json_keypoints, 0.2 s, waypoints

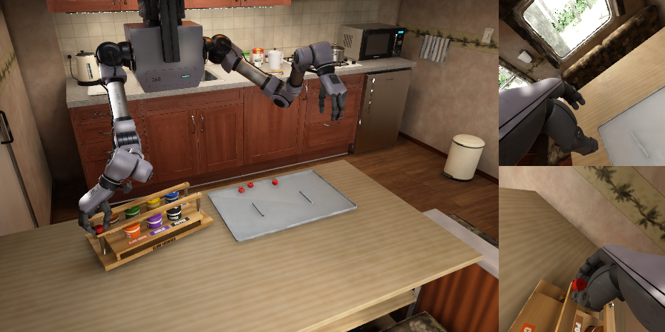R 550 -378 965, 1 0 -100, 13 -99 0, 18, tips 15 30 124, 22 64 125, 5 62 125, -12 42 56, -28 40 51. L 539 459 1214, 0 1 -100, -100 -1 0, 66, tips 15 -6 125, 24 -88 125, 5 -87 126, -11 -40 66, -27 -38 59. Base. Camera 1556 -329 1673, -80 37 -48, 42 91 1
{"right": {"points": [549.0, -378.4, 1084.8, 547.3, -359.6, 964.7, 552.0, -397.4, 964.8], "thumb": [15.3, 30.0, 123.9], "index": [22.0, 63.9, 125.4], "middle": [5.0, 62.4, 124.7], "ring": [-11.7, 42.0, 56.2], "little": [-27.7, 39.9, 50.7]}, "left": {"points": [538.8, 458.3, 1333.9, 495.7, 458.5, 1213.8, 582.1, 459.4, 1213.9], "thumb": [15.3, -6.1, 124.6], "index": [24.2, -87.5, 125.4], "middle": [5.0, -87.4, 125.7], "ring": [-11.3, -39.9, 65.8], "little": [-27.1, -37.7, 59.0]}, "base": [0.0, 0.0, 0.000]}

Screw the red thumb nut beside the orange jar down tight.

{"right": {"points": [549.9, -377.2, 1085.6, 548.3, -357.1, 965.6, 549.4, -397.9, 965.7], "thumb": [14.3, 29.0, 123.9], "index": [22.0, 64.9, 125.4], "middle": [5.0, 64.1, 124.1], "ring": [-11.4, 40.9, 57.5], "little": [-27.7, 39.8, 51.8]}, "left": {"points": [539.4, 459.5, 1333.7, 495.5, 458.8, 1213.9, 582.6, 459.3, 1213.6], "thumb": [15.3, -5.9, 124.4], "index": [24.5, -88.1, 125.4], "middle": [5.0, -87.5, 124.9], "ring": [-11.6, -40.0, 65.0], "little": [-27.1, -37.8, 59.1]}, "base": [-0.1, 0.3, 0.000]}
